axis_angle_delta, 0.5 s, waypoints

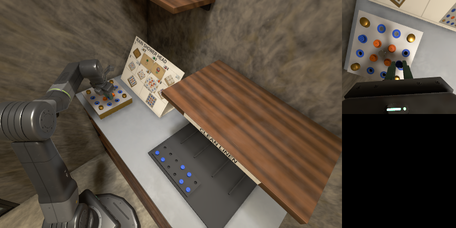R 537 335 95, 20 5 -98, 24 -97 0, 19. Base. Camera 216 -278 803, 52 32 -79, 63 -77 10

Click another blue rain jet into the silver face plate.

position: 0.5 13.0 -0.6; rotation: 0.00 -0.06 1.00 6.6; gripper: 0.0
base: 0.0 0.0 0.0
